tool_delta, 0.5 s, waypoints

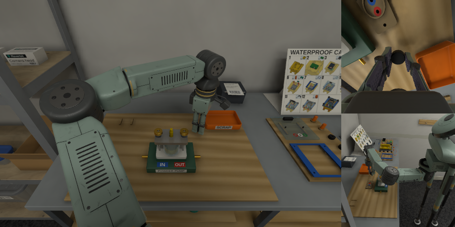R 113 430 454, 0 100 0, 46 0 89, 29. Base. Head 0 39. Camera 1357, 0 63 78, 100 0 0

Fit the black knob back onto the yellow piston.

R532404380501500461492 B500500500
